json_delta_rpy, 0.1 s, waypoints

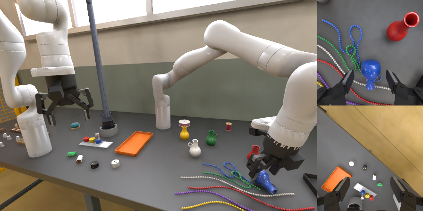R 370 -110 240, 0 0 -100, 0 -100 0, 85. L 632 430 53, -26 4 -96, 16 99 0, 70. Camera 883 -5 397, -90 34 -28, 36 93 -5

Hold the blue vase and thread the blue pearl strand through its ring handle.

{"right": {"position": {"x": 0.0, "y": 0.4, "z": -0.1}}, "left": {"position": {"x": -3.3, "y": 1.6, "z": -14.7}, "rotation": {"roll": 0.0, "pitch": -0.3, "yaw": 0.0}}}
